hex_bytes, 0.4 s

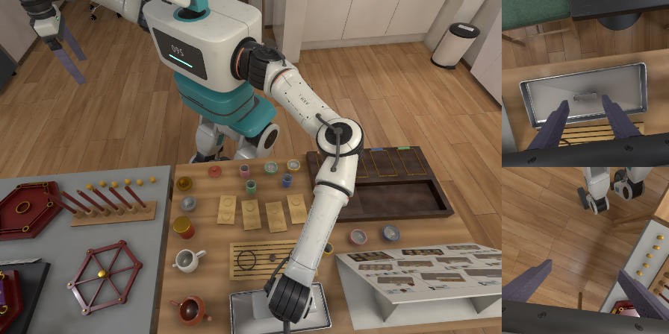R -586 483 732, 0 100 0, 35 0 -94, 128. L 49 730 48, 0 100 1, -99 0 -10, 64. Base. Camera 783, -3 83 55, 100 3 0

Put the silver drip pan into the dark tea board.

80080080080080080000081B7E88477FC80E7E47EF800800800
